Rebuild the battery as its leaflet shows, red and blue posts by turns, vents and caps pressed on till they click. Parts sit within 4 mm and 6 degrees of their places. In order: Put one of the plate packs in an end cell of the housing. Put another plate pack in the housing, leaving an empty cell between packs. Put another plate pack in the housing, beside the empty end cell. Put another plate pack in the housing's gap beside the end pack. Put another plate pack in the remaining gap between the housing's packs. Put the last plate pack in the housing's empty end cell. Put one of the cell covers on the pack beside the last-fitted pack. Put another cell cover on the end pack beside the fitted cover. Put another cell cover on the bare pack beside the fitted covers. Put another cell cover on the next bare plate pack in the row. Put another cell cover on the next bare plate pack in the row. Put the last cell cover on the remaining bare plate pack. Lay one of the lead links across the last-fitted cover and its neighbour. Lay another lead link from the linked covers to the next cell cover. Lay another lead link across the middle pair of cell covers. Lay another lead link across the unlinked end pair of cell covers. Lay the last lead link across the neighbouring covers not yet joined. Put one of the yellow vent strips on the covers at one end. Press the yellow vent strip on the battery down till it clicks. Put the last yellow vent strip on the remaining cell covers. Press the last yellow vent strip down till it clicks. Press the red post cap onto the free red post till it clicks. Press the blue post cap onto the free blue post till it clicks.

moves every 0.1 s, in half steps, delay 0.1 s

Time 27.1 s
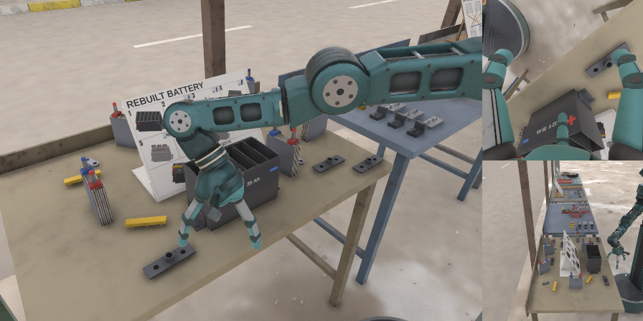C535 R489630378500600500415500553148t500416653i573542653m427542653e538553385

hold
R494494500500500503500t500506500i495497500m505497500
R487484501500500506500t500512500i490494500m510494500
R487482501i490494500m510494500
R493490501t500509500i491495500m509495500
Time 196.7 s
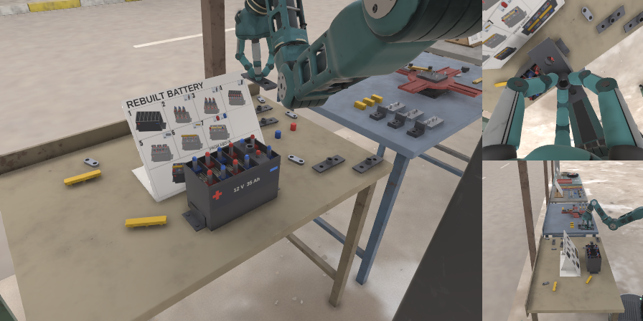C535 R510579465511599498585489448015t500484651i516509652m488507651e529564410

R496502507t501532478i460475461m537481468
Rt501532478i460475461m537481469
Rt501532478i460475461m537481469
Rt501532478i460475461m537482469
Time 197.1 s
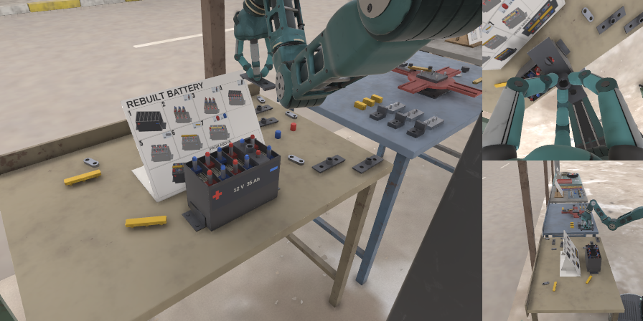C535 R510580466512599497585488448015t500484651i516509652m488507651e529564410

Rt501532478i460475461m537482469
Rt501532478i460475460m537482469
Rt501532478i460475460m537482469
Rt501532478i460475460m537482469
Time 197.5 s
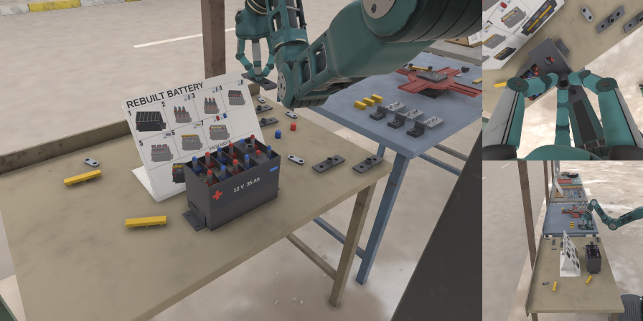C535 R510580466512599497585489448015t500484651i516509652m488507651e529564410

Rt501532478i460475461m537482469
R501508496t501532478i460475461m537482469
R502520492500498500500t501532477i460475460m537482469
R502538484500496500500t501532478i460474460m537482469
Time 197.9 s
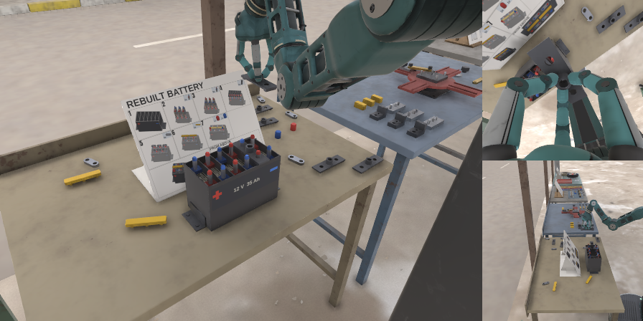C535 R510581466512599497585488448015t500484651i516509652m488507651e529565410

R504554476500494500500t501532478i460474461m537482470
R505570468500490500500t501532478i461475461m537482470
R507580463500488500500t501532478i461475461m537482470
R509580461498488500500t501532478i460474460m537482470
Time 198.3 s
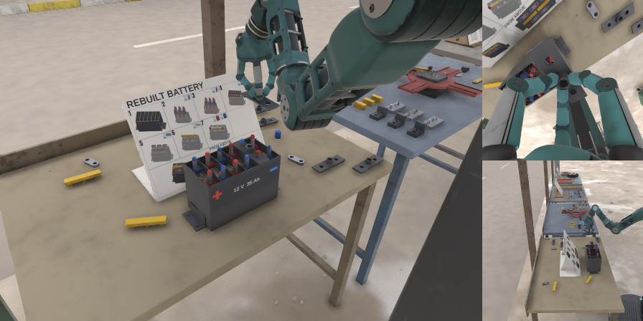C535 R511594460512599498588488453015t500484651i516509652m488507652e531573403

R509572463498490500500t501532478i460474460m537482470
R507556471500492500500t501532478i461474461m537482470
R503542480500494500500t501531479i461475462m536483471
R500524490500496500500t501526484i466477470m530487479
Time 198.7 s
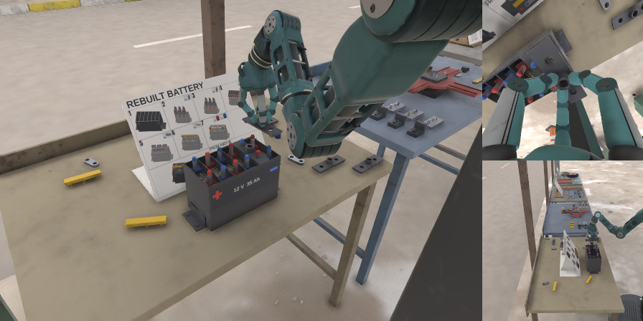C535 R513608453512599498591488460015t500484651i516509652m488507652e534582392

R501510496t501523487i469479474m526489484
Rt501523486i467478471m526489483
Rt501523486i467478471m527489483
Rt501523486i467478471m527489483
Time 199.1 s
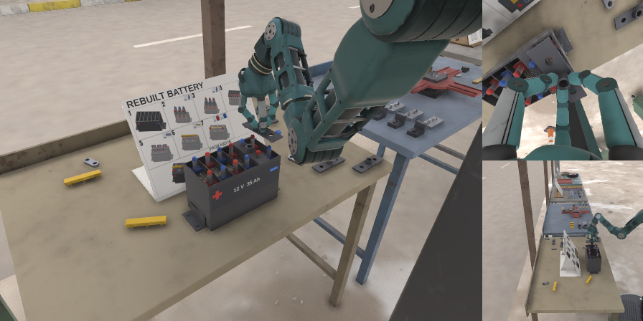C535 R513610452512599498591488461016t500484651i515509652m487507652e534583390

R499506498500502500500t501524486i467478471m527489483
R499516496500504500500t501524486i467478471m527489482
R499518496500506500500t501524486i468478471m527489482
R499514498501506502500t501524486i468478471m527489482
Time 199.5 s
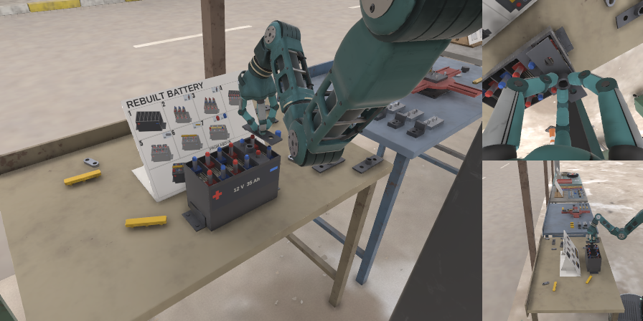C535 R513612452512599498590488459016t500484651i515509651m487507652e534584389

R498514500t501524486i468478471m527489482
R500516500t501524486i468478472m527489483
R500518498t501524486i468478472m527488482
R500518500t501524486i468478473m528488482
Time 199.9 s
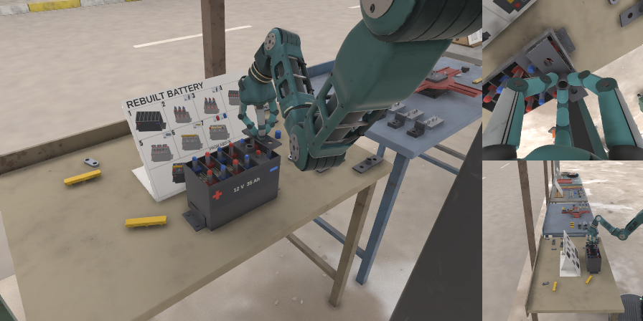C535 R513616451511599498590489457016t500484651i515508651m486508652e535585387

R500520500t501524486i469478473m528488482
R500520500t501524486i469478473m528488482
R500522500t501525485i467478471m530487480
R500520498t501529482i464476466m533485475
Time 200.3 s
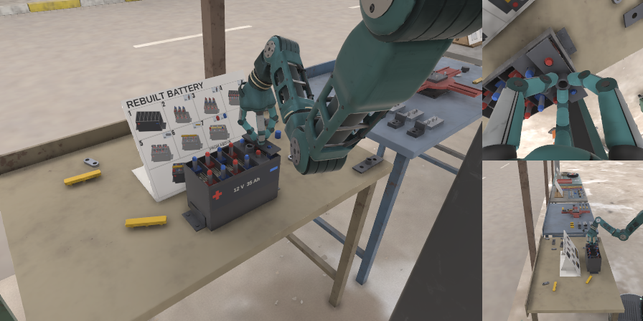C535 R513620452511599499590489457016t500484652i515508651m487508652e535586386

R500518498t501531479i461475461m536482471
R500514498t501533477i460474458m538482468
Rt501533477i462475462m538482468
R500504500t501533477i462475462m537482469
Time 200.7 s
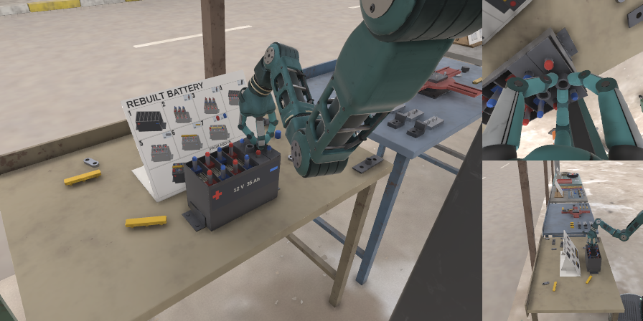C535 R513623451511599499590489457015t500484651i515509651m487507652e535587384

Rt501532477i462475462m537482469
Rt502532478i461474462m537482470
Rt501528482i465477469m532484475
Rt501512494i483489490m515493492
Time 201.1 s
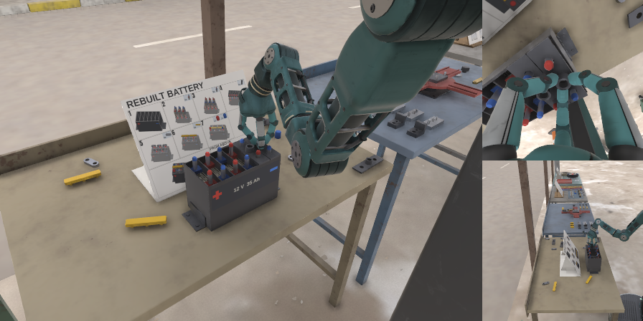C535 R513623451511599499590489457015t500484651i515509651m488507652e535587384

Rt500499500i499500500m500500501
Rt500499500i501500500m499500500
Rt500499500m499501500
Rt500498500i501500499m499501499
Rt500496500i502501500m496502500
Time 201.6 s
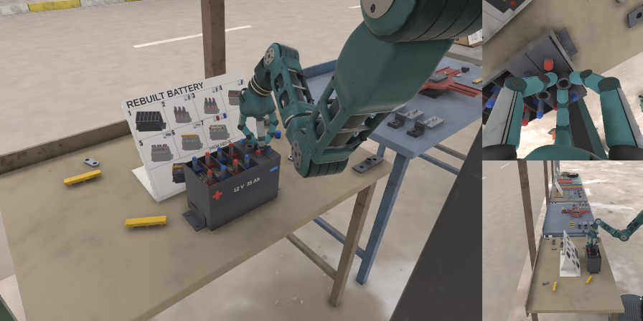C535 R513623451511599498590489457020t500482651i518510652m486508653e535587384

Rt500492500i505503500m491505499
Rt500491501i506504501m492504500
Rt500491501i503502500m495503500
Rt500493502
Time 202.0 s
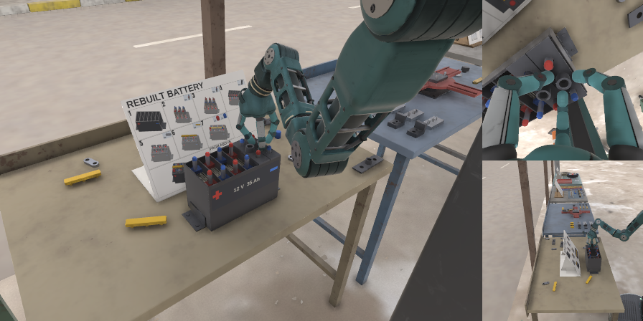C535 R513623451511599498590489457034t500475651i523513652m479512652e535587384

R500494500t500494502
R500484500i499500501
R500468502t500500501
R500454500t500504500
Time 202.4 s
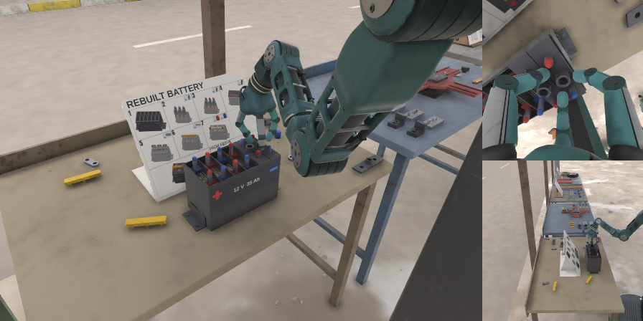C535 R513621451511599498590489457039t500469653i523513652m478513652e535587385

R500450500500506500500
R500452500500514500500t500503499
R500462500500516500500
R500474500498514500500
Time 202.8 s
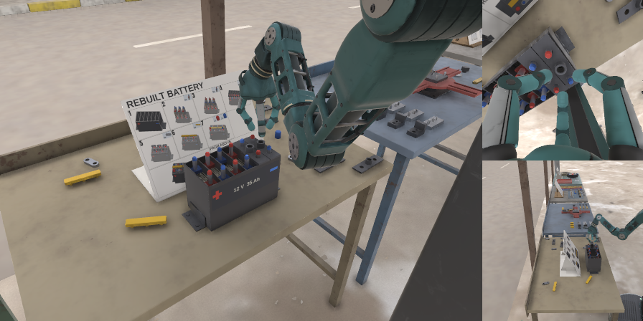C535 R513611451511599498587490451035t500473653i523513653m478513652e535585388

R498486500t500501500
R500494500500502500500
hold
hold
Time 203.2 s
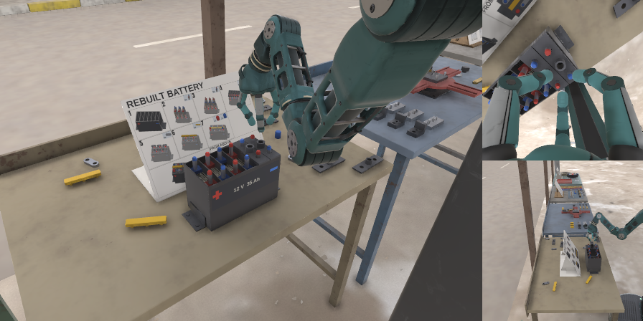C535 R513608451511599497584489447035t500474652i523513653m478513652e534584389

hold
B495500496
B484500487
B470501475
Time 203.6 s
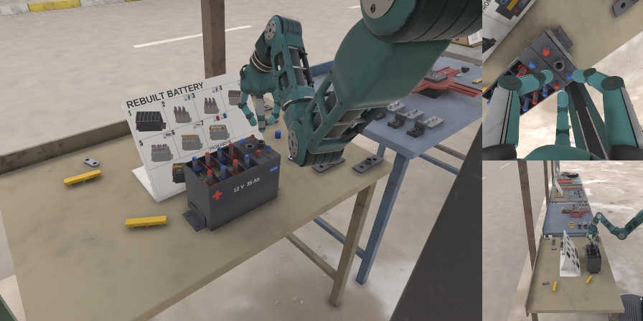C535 R514608451511599497584489447035t500474652i523513653m478513652e534584389

B458501464
R508492489502502500500 B449502457
R506494491 B442503452
B437503448
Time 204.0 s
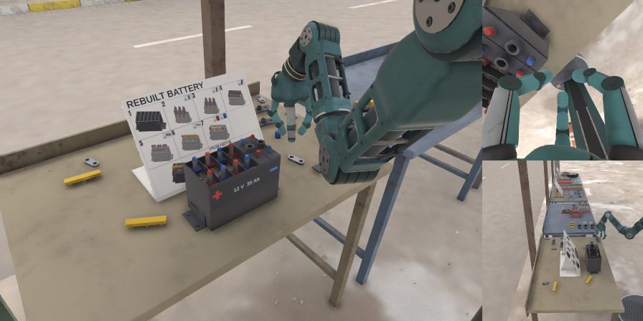C535 R535608436511599496577489437035t500474652i522513653m478513652e546584375

B437503449
B440503451
B446502455
B454502463
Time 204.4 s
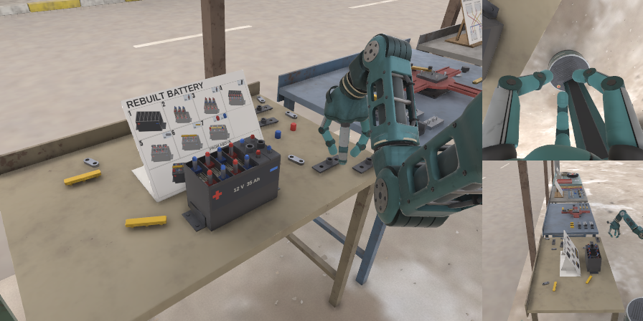C535 R561608412510599494566489426035t500475652i522513653m478513652e563584350

B465501471
B477501482
R495504509 B491500492
B503500492
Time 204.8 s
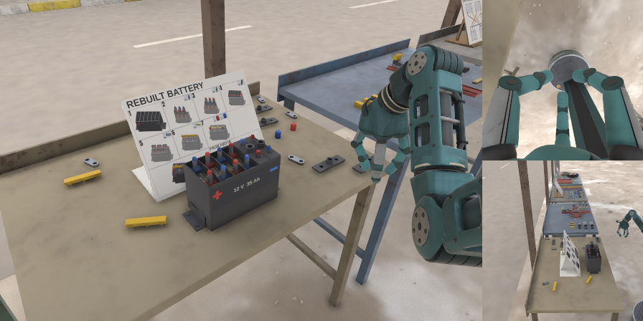C535 R573608398509599494561490421035t500475652i522513653m478513652e571584334

B513500481
R503504506 B520500465
B527499452
B534498441
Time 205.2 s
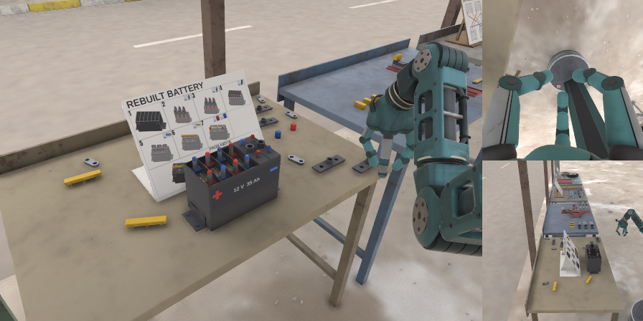C535 R580608404509599493555489417035t500475652i522513653m478513652e574584338

B539498433
R503502503 B542497428
B544497424
B545497424
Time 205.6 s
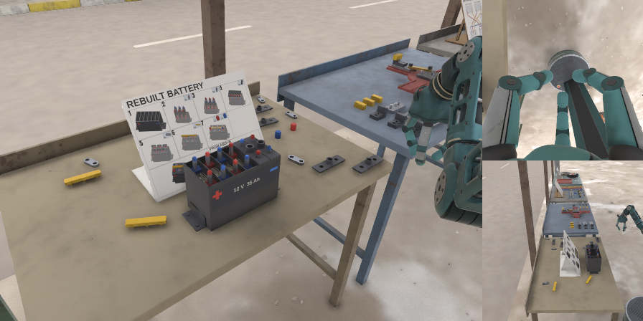C535 R608608416508599491537489408035t500475652i522513653m478513652e587584351

B543497427
B540497432
B535498440
B530498451
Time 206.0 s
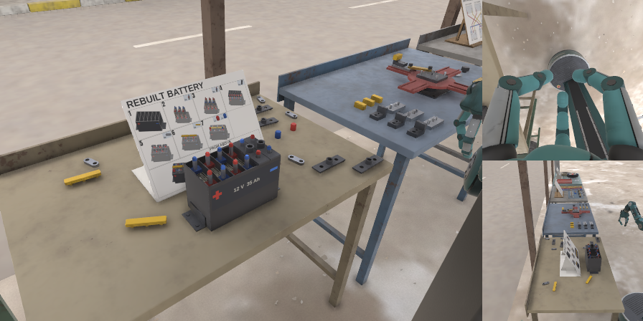C535 R640608422505599490517489402035t500475652i522513653m478513652e606584363

B523499462
R496498498 B515499476
hold
R494498499 B506499506
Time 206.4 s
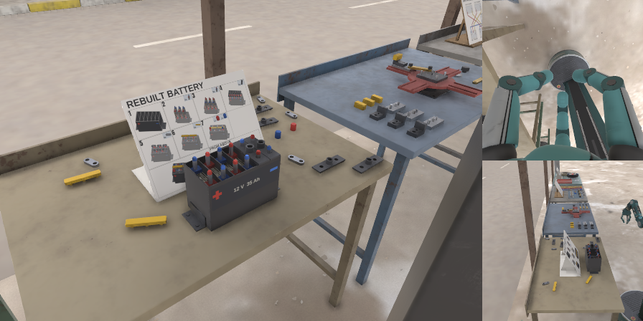C535 R655608422504599489507489401035t500475652i522513653m478513652e617584368

R495496497 B516500522
R498498501500498500500 B529500538
R503506513 B539501552
B547502564
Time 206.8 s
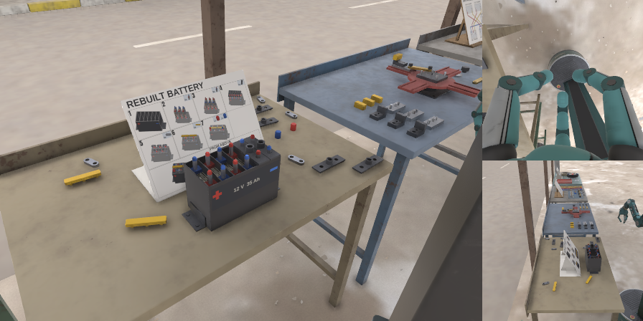C535 R650607433505599491515490402035t500475652i522513653m478513652e617584376

B553503572
R497500502 B555503573
B553503571
B549503567
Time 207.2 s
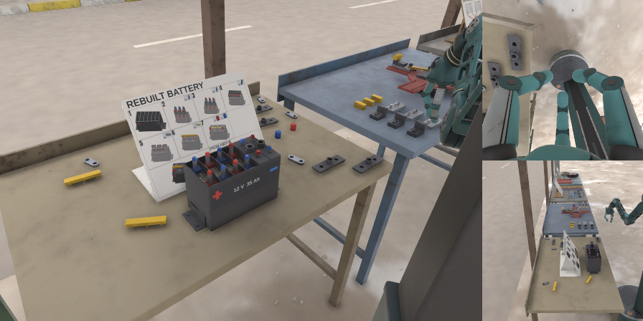C535 R634608468507599491535489407035t500475652i522513653m478513652e614584402

B542503558
B533502544
B522501527
R502496491 B509501511
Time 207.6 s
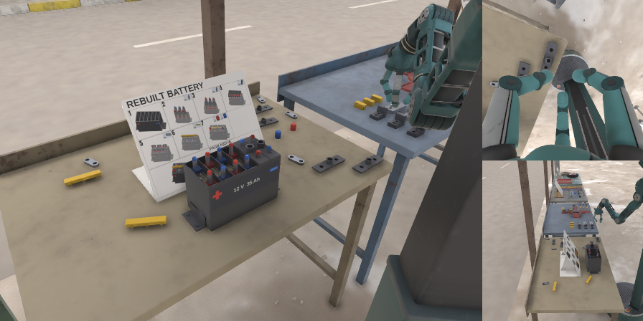C535 R616609491508599492549489414035t500475652i522513653m478513652e606584424

R503496489
hold
hold
R501500504
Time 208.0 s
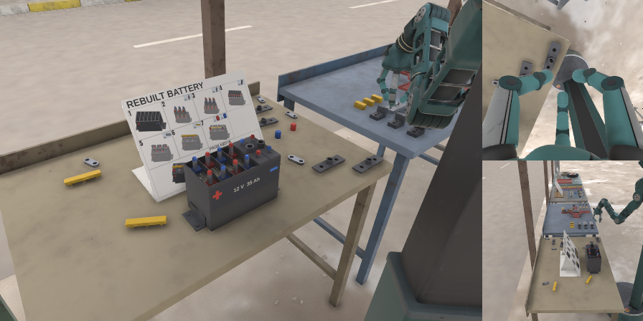C535 R616608490508599493550489414035t500475652i522513653m478513652e605584426

hold
hold
hold
hold
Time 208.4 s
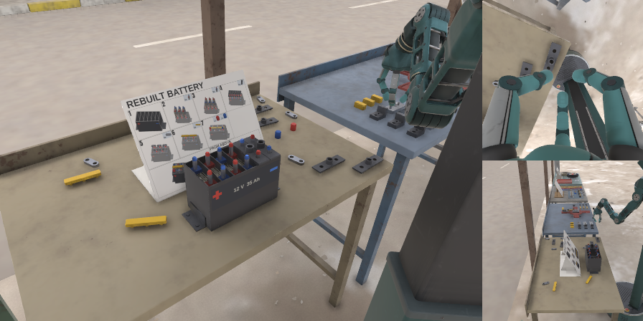C535 R616608492508599492550489414035t500475652i522513653m478513652e605584426

R497510495502498501500
R492528494505496505500
R487548491506494509500
R482564486509494510500
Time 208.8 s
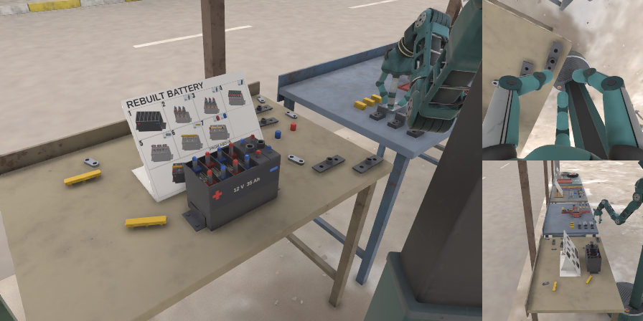C535 R615612490506600495552493415035t500475652i522513653m478513652e605585424

R478580479508492508500
R475588476506490507500
R476588477503488503500
R477580481502490501500
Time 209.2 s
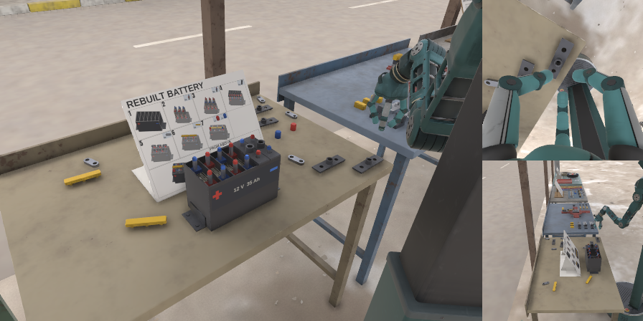C535 R610629486500600500557499418035t500475652i522513653m478513652e602591413

R480562487501492502500
R485544491
R495524495500498500500
hold
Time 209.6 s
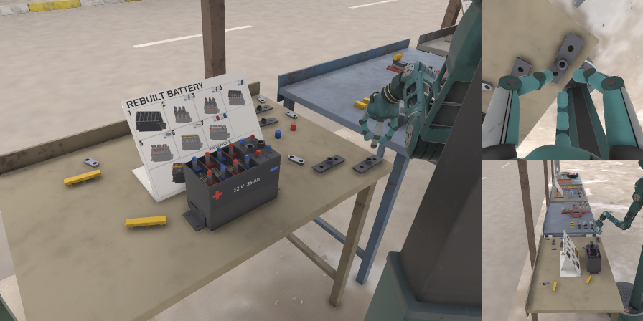C535 R606642483500600500561500421035t500475652i522513653m478513652e600593407

R499500498
hold
hold
hold
R501516502
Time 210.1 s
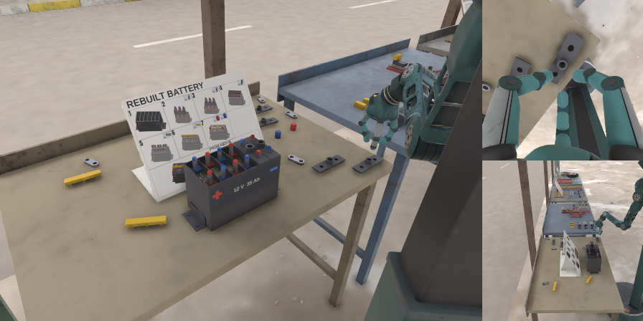C535 R606642483500600500562500421035t500475652i522513653m478513652e600593406

R501536502
R501550502
R501554502502500499500
R501552502
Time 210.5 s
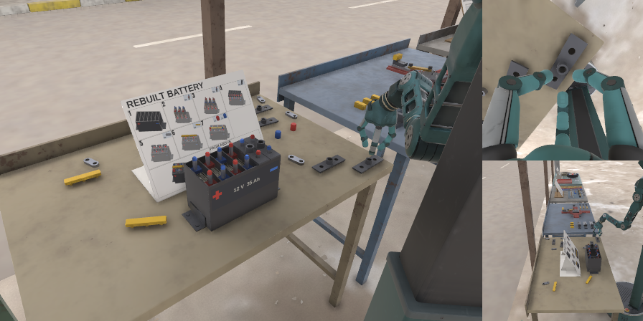C535 R606649483500600500561500421035t500475652i522513653m478513652e600593406

R501544502
R501532502
R500520500
R500510500
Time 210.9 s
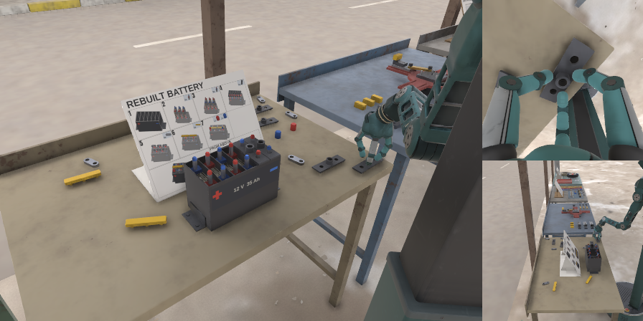C535 R606658484500600500561500421035t500475652i522513653m478513652e600593406

hold
hold
hold
Rt500505500i495497499m504498500
hold
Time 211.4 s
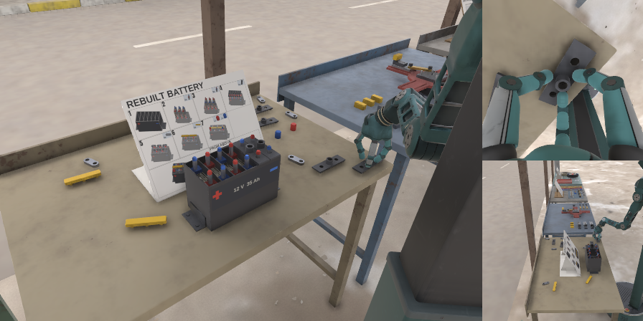C535 R606659484500600500561500421035t500475652i522513653m478513652e600593406

Rt500505500i495497500
Rt500505500i496498500m504498500
Rt500505500i496498500m504498500
Rt500505500i495497500
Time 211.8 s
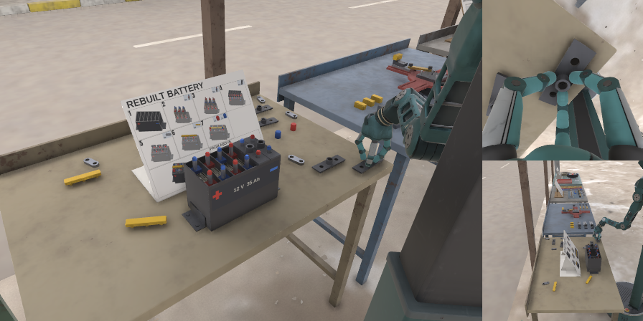C535 R606659484500600500561500421024t500480652i517510653m482511652e600593406

Rt500500499i499500500m501499500
Rt500513493i484491490m516491491
Rt500525485i470482477m530483478
Rt500525485i469482476m531482477
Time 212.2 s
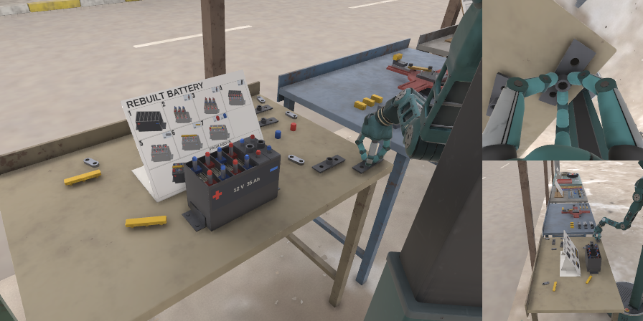C535 R606659484500600500561500421018t500484652i515508652m484509652e600593406

R500494500t500523486i471483478
R500480500i470483478m531482477
R493466498500498500500t500523487i470483477m532482476
R483454492500494500500t500523486i469482476m533481475
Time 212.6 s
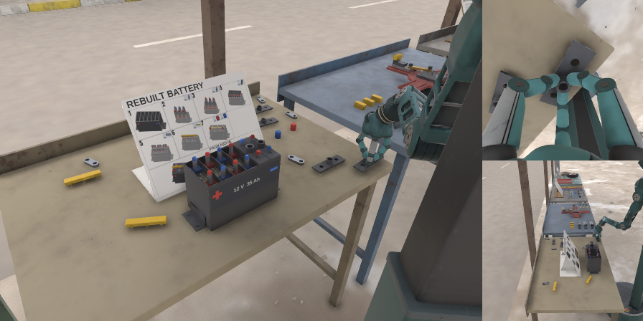C535 R606657484500600501562500421016t500486651i514508651m484509652e600593406

R461452485500488500500t500524486i468482475m533481474
R432458476500478500500t500526484i466481472m535480471
R414466471498472501500t500528481i463479467m538478466
R409470468498472501500t500530479i462479464m540477463
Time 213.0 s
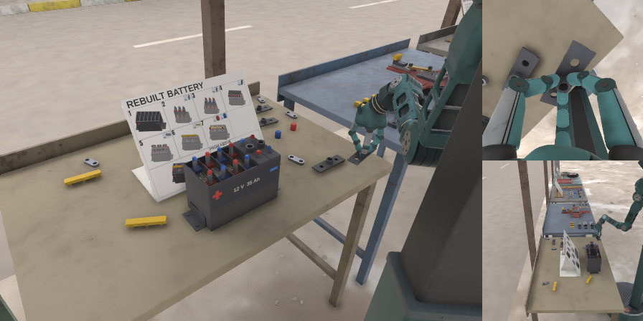C535 R595647480500600501571500429015t500486651i514508651m484509652e597594403

R408470470501472502500i462479465
R407472468501472502500t500529480i462479465
R409472468498472501500i462479465
R409472468498470501500
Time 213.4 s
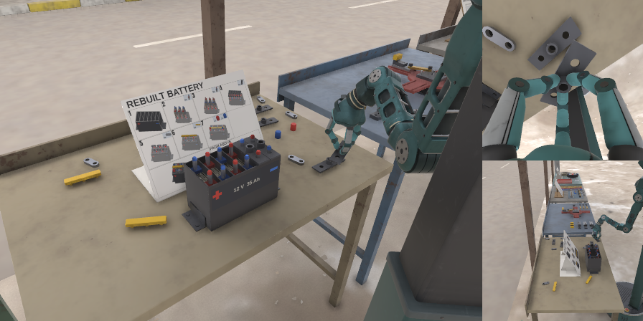C535 R575641473500600501584500446015t500487650i514508651m484509652e593595399

R409472470499472502500i462479465
R409472470501472502500i462479465
R414474471500472500500i462480465
R421476473498474501500i462480465
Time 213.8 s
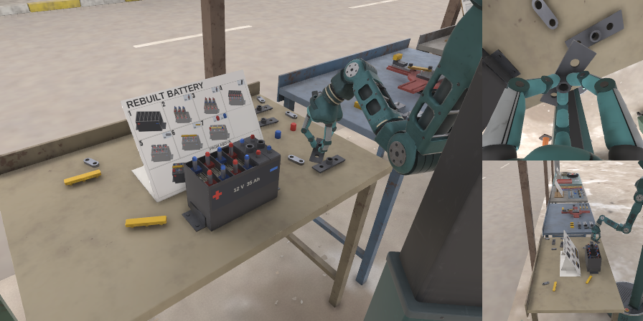C535 R556635466500600501594500465015t500487650i514508651m484509652e590595398

R432478478499480502500i461480465m541477462
R448484483501486502500i461480465m541477462
R470490489500490500500i461480465m541477462
R488496495i461480465m541477462
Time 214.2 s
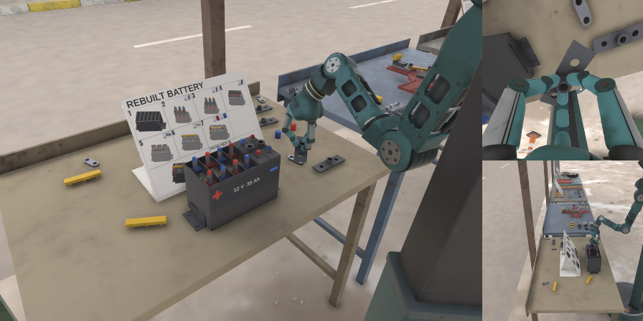C535 R543631462500600501598500478015t500487650i514508651m484509652e585595400

Ri461480465m541477462
R500500500499500502500i461480465m541478462
Ri461480465m541478462
Rt500529481i461481466m541478462
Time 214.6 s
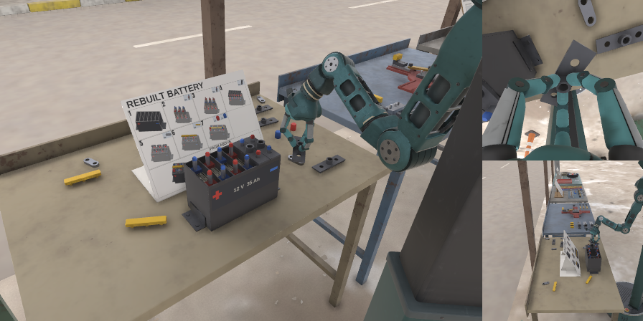C535 R542631462500600500598500479015t500487650i514508651m484509652e585595401

Ri461481466m541478462 B500500503
Ri461481466m541478462 B500500511
Ri461481466m541478462 B500500517
Ri461481466m541478462 B499500513
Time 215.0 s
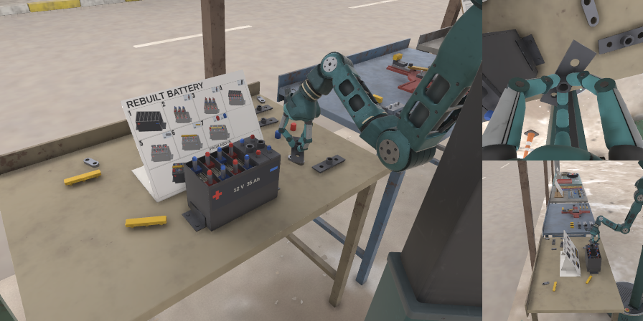C535 R540631461499600500598501481015t500487650i514508651m484509652e584595401

Ri461481465m541478461
Rt499528481i461481465m541478461
Rt499528481i461481465m541478461
Rt499528481i460481465m541478461
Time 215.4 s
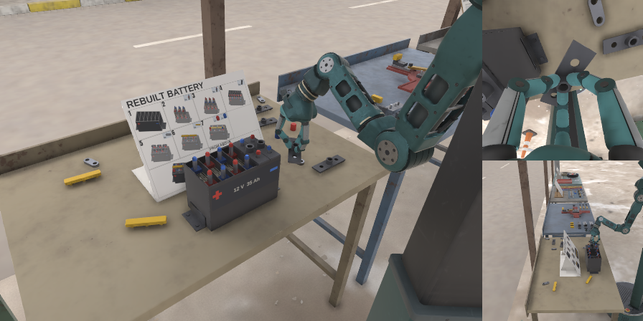C535 R538631460500600500599501483015t500486650i514508651m484509651e584595401

Rt499528481i460481465m541478461
Rt499528481i460482465m541478461
Rt499528481i460482465m541478461
Ri460482465m541478461
Rt499528482i460482466m541478461
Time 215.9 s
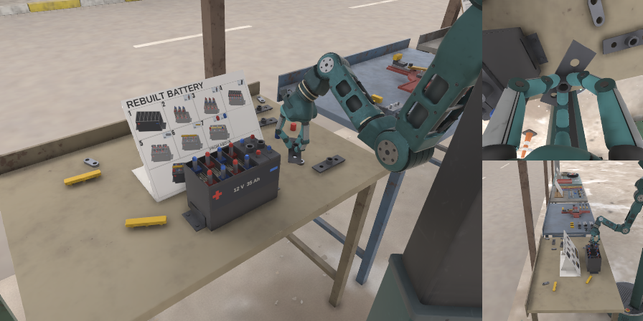C535 R538631460500600500599501483015t500486650i514508651m484509651e584595401

Rt499528482i460482466m541478461
R500494500500496500500t499528482i460482466m542478461
R498484500500492500500i460482465m542478460
R496468501500486500500t499528482i460482465m542478460
R494456499500480500500t499528482i460482465m542478460
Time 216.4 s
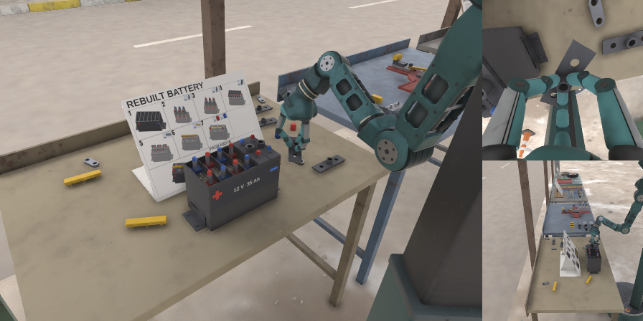C535 R538629460499600500599501486015t500486650i514508651m484509651e583594401

R480444494500474500500t499528482i460482466m541478461
R462436486498468498500t499528482i460482465m541478460
R444438480498466498500t499528482i460482465m542478460
R432446472498466500500t499528482i460482465m542478460
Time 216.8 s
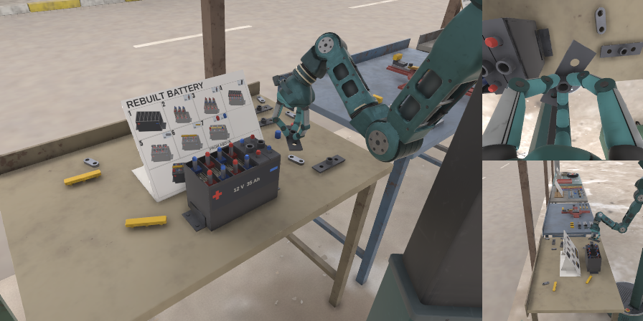C535 R534618458500600500600500505015t500486651i514508651m484509651e579592408

R425462466498466500500t499527482i460482465m541478461
R422478462500466500500t499527482i460482465m541478461
R421490460500464500500t499527482i460482465m541478461
R423496460500464500500t499527482i460482465m541478460
